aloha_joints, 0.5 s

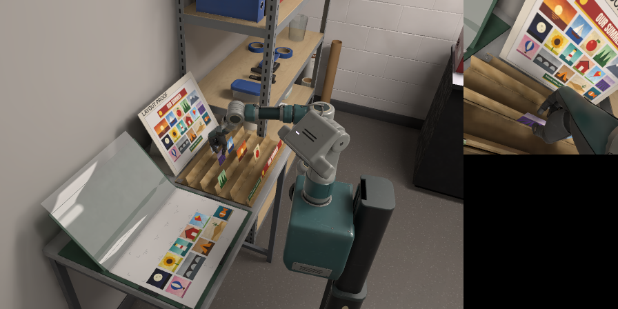R joints 82 94 -85 102 76 -64 29, 442 -498 56, -19 4 -98, 93 -31 -19, 9, tips 15 30 125, 15 64 125, 6 43 74, -10 41 66, -21 39 59. Torso joints 653. Base. Camera 117 784 1084, 16 -77 -62, -97 -23 3
[1.427, 1.641, -1.481, 1.777, 1.329, -1.125, 0.511, 0.09, 0.015, 0.030, 0.125, 0.015, 0.064, 0.125, 0.006, 0.043, 0.074, -0.010, 0.041, 0.066, -0.021, 0.039, 0.059, 0.653, 0.000, 0.000, 0.000]

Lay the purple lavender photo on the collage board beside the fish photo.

[1.424, 1.641, -1.484, 1.780, 1.324, -1.119, 0.517, 0.00, 0.015, 0.036, 0.125, 0.015, 0.059, 0.125, 0.006, 0.043, 0.075, -0.010, 0.041, 0.066, -0.021, 0.039, 0.060, 0.653, 0.000, 0.000, 0.000]
